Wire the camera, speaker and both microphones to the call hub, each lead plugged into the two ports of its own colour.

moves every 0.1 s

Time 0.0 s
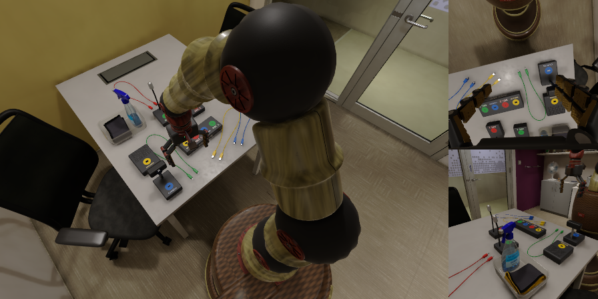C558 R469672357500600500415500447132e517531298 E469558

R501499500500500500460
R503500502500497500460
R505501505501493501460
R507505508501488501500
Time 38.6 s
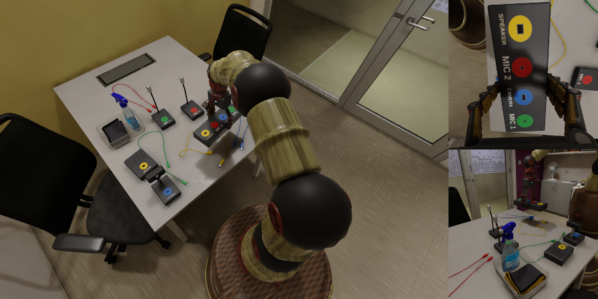C558 R497694415500600500422501563096e522569331 E469558

B530477500
B533475500
B536473500
B539471500
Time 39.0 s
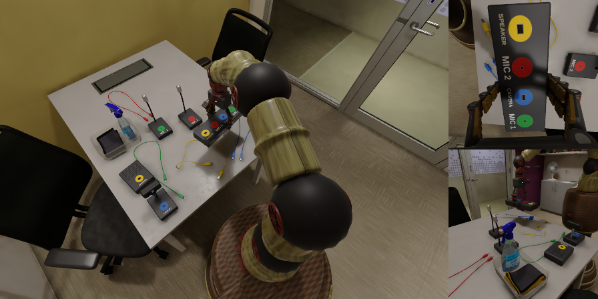C558 R498694415500600500422501563096e522569329 E469558

B540469500
B541469500
B541469500
B540470500
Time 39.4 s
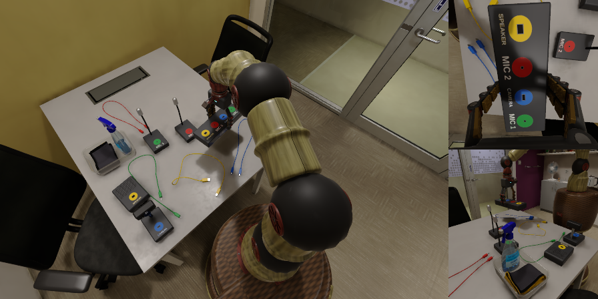C558 R498694415500600499422501563096e522569331 E469558

B538471500
B535473499
B532475499
B529478500
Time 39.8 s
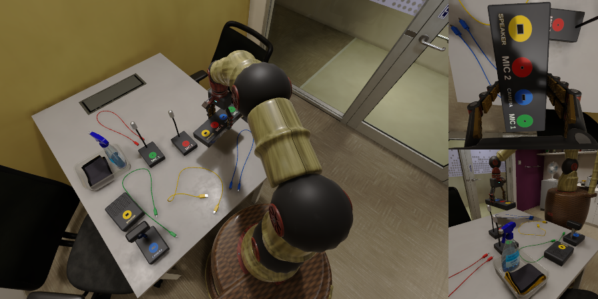C559 R498694414500600499422501563096e522569327 E469558

B525481500
B520485500
B514489500
B509493500
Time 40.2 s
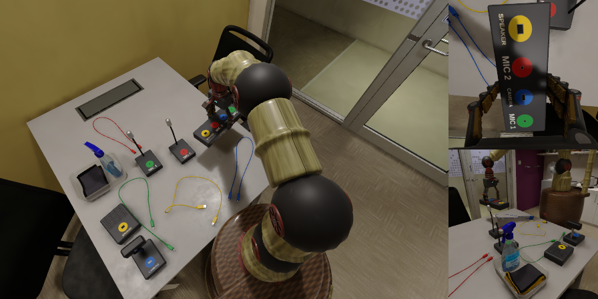C559 R498694414500600499422501563096e522569326 E469558

hold
hold
hold
E509500
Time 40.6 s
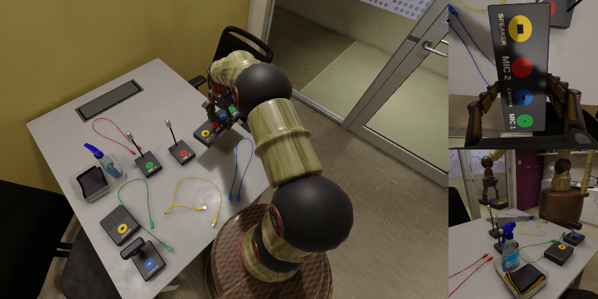C558 R498694414500600500422501563096e522569327 E469558

E532500
E565500
E594500
E608500
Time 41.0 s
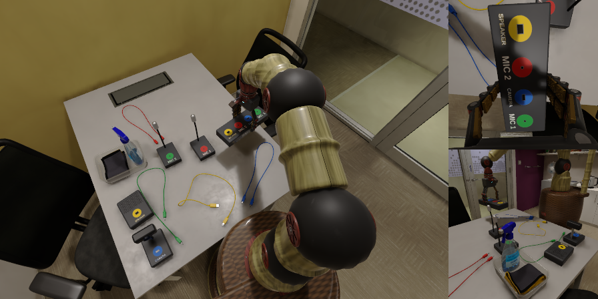C559 R536694412500600499438501578096e541569322 E481558

E602500
E576500
hold
hold
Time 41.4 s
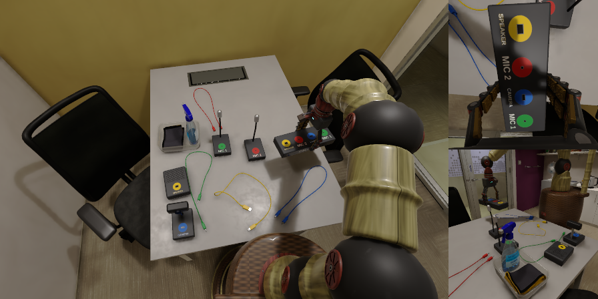C558 R597694389500600499470501595096e570569303 E502558

hold
hold
hold
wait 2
R499494499
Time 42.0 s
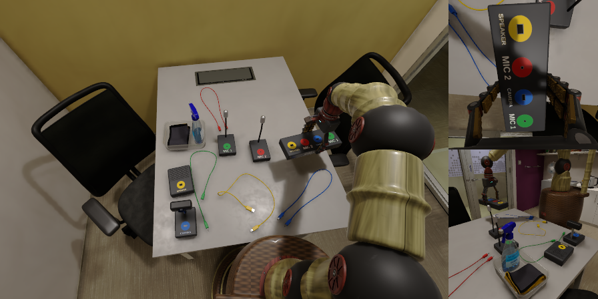C558 R600694387500600499472501596096e571569301 E503558

R499499499e501508504
R499506498e500516503
R499513498e501522504
R499518499e501524506
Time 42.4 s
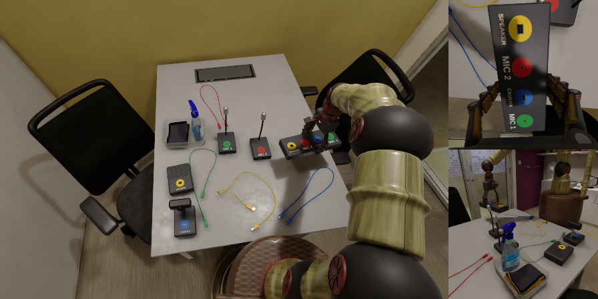C558 R600695387500600499472501596096e571568302 E503558

R499516500e501523505
R499514499e501522504
R499511499e501520503
R499509498e501519503
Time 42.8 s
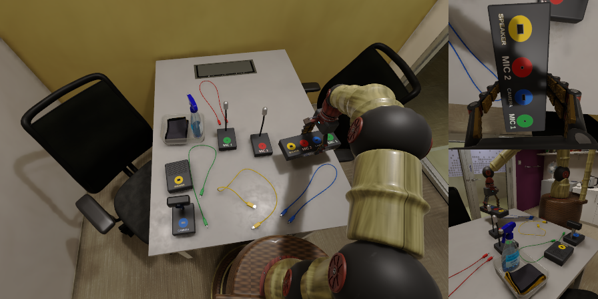C558 R600696387500600499472501596096e571570302 E503558

R499509499e501519503
R500509499e501519504
R499510499e501519504
R499509499e501519504
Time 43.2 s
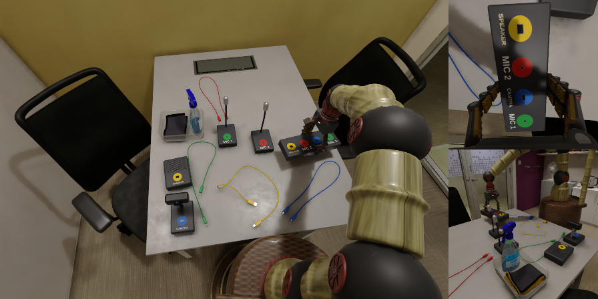C558 R600696387500600499472501596096e571569302 E503558

R499508499e500518503
R500504499e500516502
Re500510502
hold
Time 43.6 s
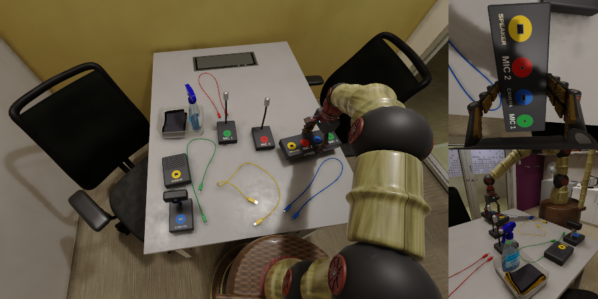C559 R600694386500600499472501596096e571569302 E503558

hold
hold
hold
R499498500
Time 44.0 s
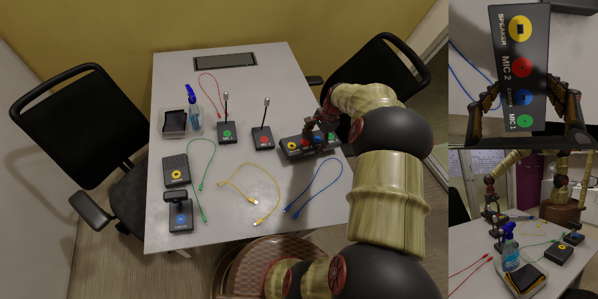C558 R600695387500600499472500596096e571570302 E503558

R500503501
R500508501500499501500
R501508501
R500505500
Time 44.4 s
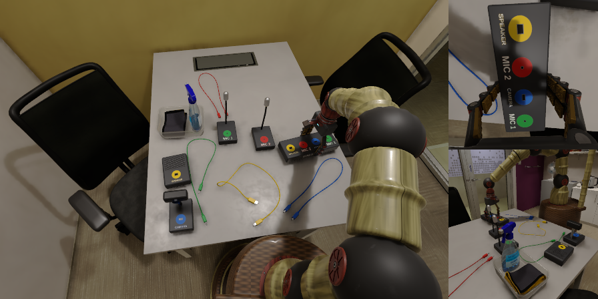C559 R601701387500600499471500596096e572573304 E503558

R499500499
R499497499
R499496499
R499496499
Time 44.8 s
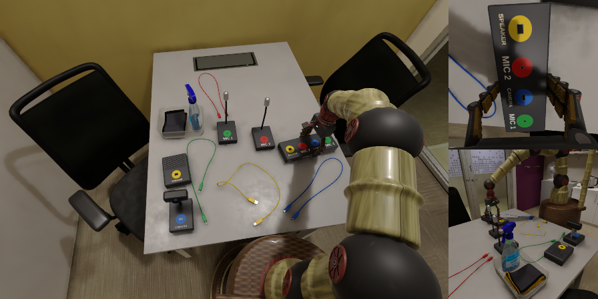C558 R601703388500600500471500596096e573574305 E503558

R499497499
hold
hold
R499502499499500499526
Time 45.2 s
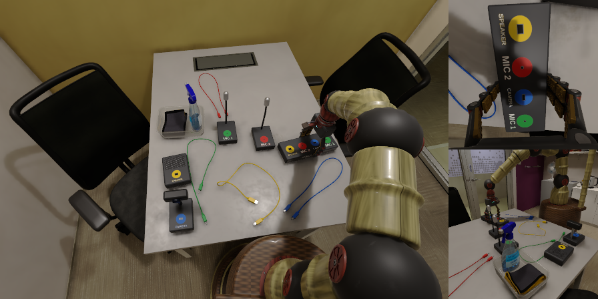C558 R601703388499600501471499596096e573574306 E503558

hold
R499501499
hold
hold
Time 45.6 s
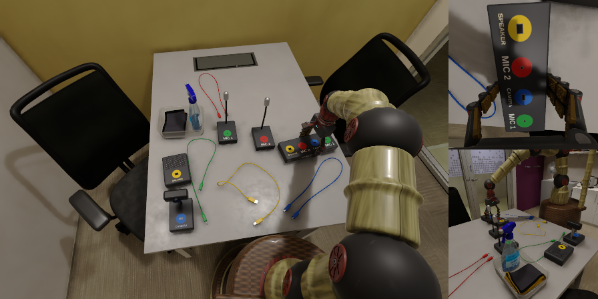C558 R601703389500600501471499596100e573574306 E503558

hold
hold
hold
hold
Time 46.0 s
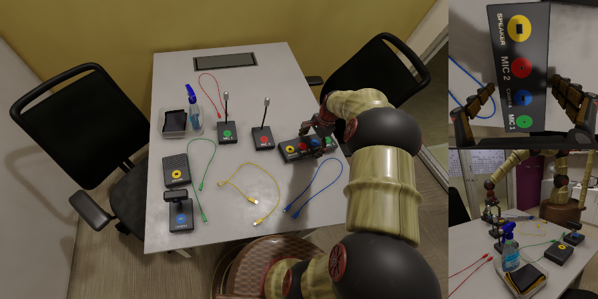C558 R601703388500600500471500596122e573574306 E503558

hold
hold
R500499499
hold
R501499499
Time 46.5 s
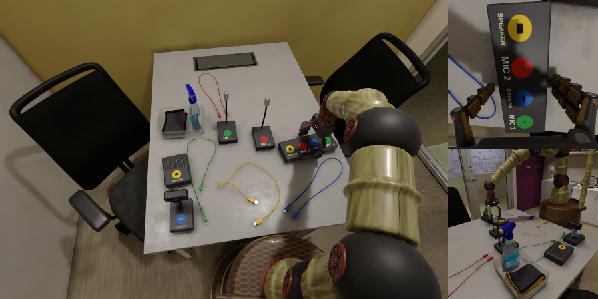C558 R601704388500600500471500596122e573574307 E503558

hold
hold
hold
R500489499
R500480499
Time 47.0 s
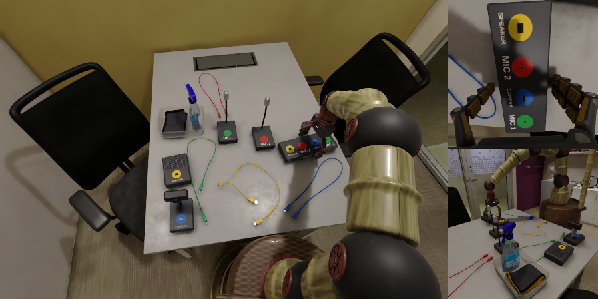C558 R601704388500600500471500596122e573574306 E503558

R500473500
R499474498
R496478499
R493485499
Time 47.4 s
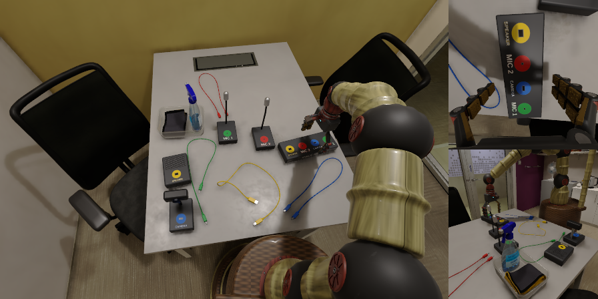C558 R601693388500600500471500596122e572569303 E503558

R494492499
R498496499
hold
hold
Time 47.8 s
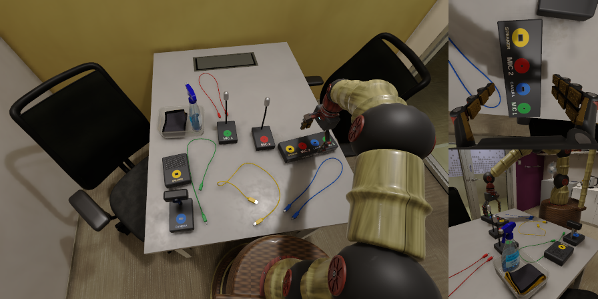C558 R599691388500600500471500596122e571568302 E503558

R490498496500501500460
R478498492500502500460
R465500488500504500460
R456501485500505500500e481496489
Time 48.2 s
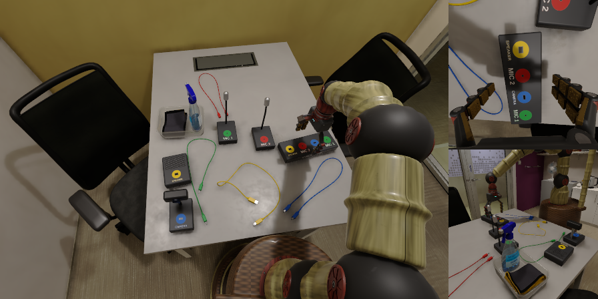C558 R591691385500600500474500597122e567566300 E503558

R447501483500504500500e478496487
R442500482500504501500e477495486
R440498482500504501460e478494486
R439498482500503501460
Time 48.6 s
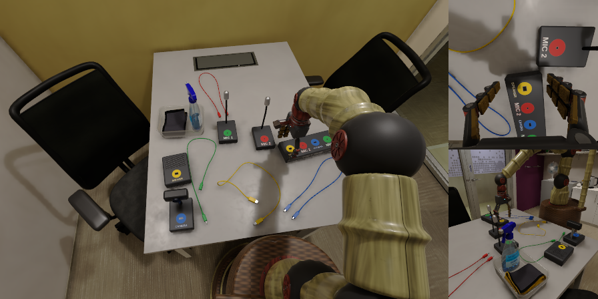C558 R571691379501600500480500598103e557562292 E503558

R439498482500503501460
R441497483500503501460
R446498485499502502460
R453498487499501502460
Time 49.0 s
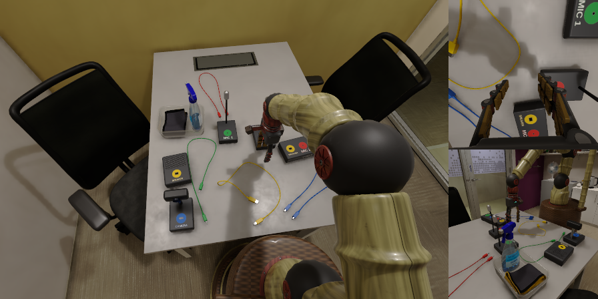C558 R543691371501600500484500599062e549559287 E503558

R462500489500501502460
R471500492
R482502494500500501500
R491503497
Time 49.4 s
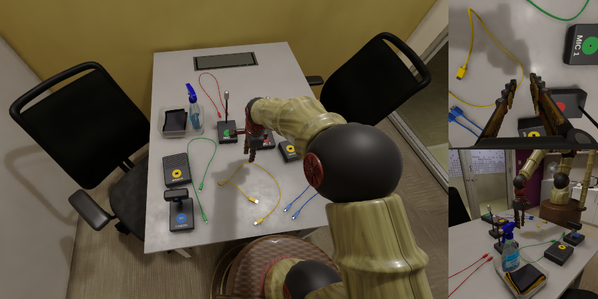C558 R530691368500600501485500599031e545559285 E503558

R497502498
hold
hold
hold
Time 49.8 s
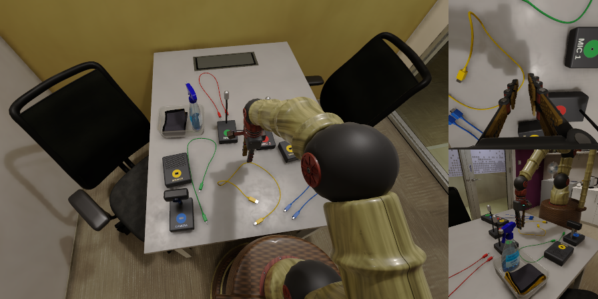C558 R528692367500600500485500599022e545559285 E503558

hold
hold
R501498500
hold
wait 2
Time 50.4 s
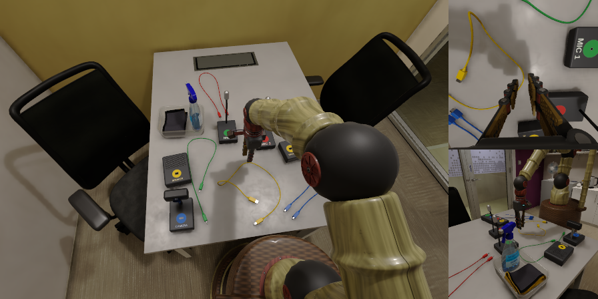C558 R528692367500600500485500599023e545559286 E503558

R501502499500498500500
R501505499500495500500
R501507500500492500500
R501506500500491500500
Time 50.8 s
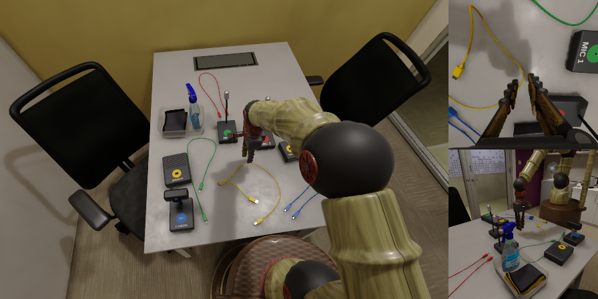C558 R528695368500600500477500597023e545560287 E503558

R501506500500490500500
R501506500500489500500
R501510500500490500500
R501515500500493501500
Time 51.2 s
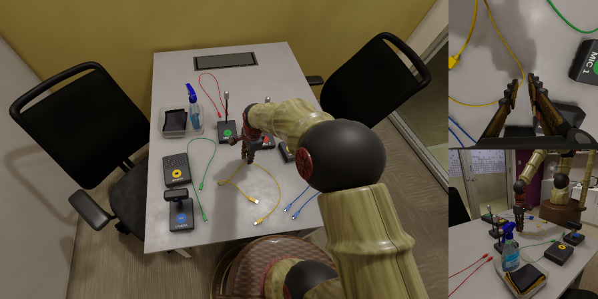C558 R528699368500600500463501593023e544562289 E503558

R501516499500496501500
R501513499
R500508499
R500504499
